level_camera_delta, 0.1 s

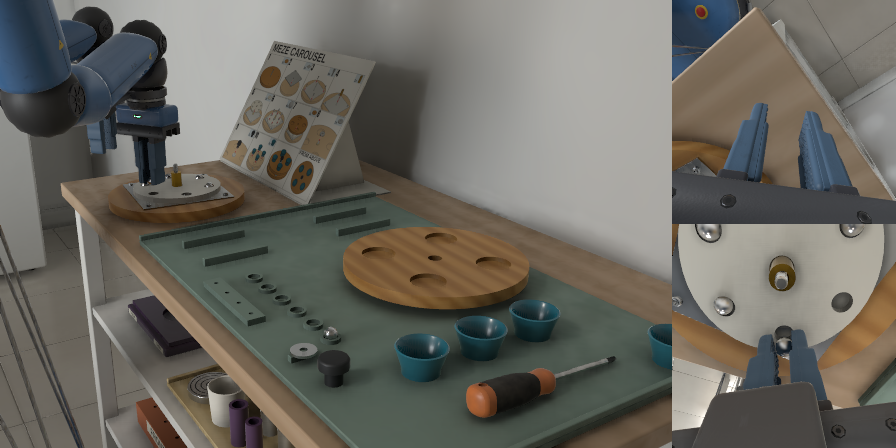R -316 365 1264, 0 100 0, 91 0 -41, 14. L -452 357 1454, -1 100 0, 27 0 96, 29. Base. Camera 429, 0 34 94, 100 0 0

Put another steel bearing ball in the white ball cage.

R500503501500500500486 L500500500 B500500500
